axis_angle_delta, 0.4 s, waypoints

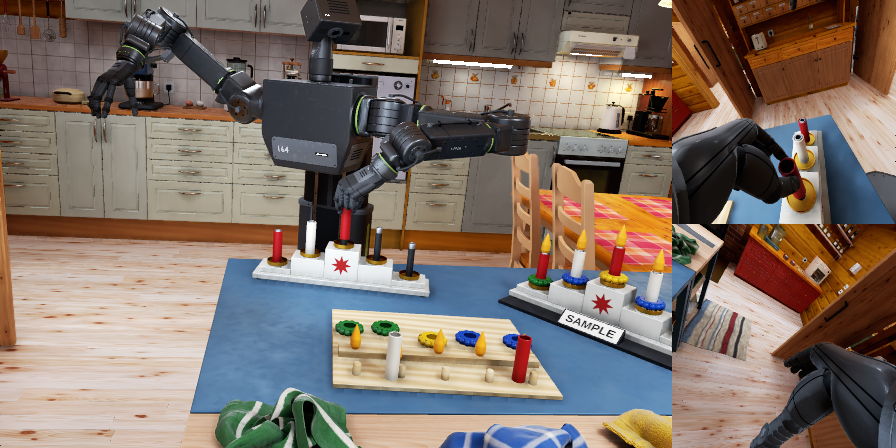R 494 -282 336, 0 0 -100, 100 0 0, 81, tips 13 -10 103, 18 89 104, 3 90 105, -11 90 102, -24 88 86. L 361 237 171, -29 -28 -91, -73 68 2, 8, tips 12 -26 104, 13 -54 105, 5 -38 53, -8 -36 47, -18 -35 43. Base. Camera 1519 724 480, -88 -39 -26, -42 91 7

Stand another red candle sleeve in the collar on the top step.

right position: 0.0 0.0 0.0; rotation: 0.32 -0.95 -0.01 0.1
left position: 0.0 0.0 -1.5; rotation: 0.59 -0.77 0.24 0.1; gripper: 0.0; thumb: 0.1 -1.0 -0.3; index: 0.2 1.2 -0.3; ring: 0.0 0.0 0.0; little: 0.0 0.0 0.0
base: 0.0 0.0 0.0
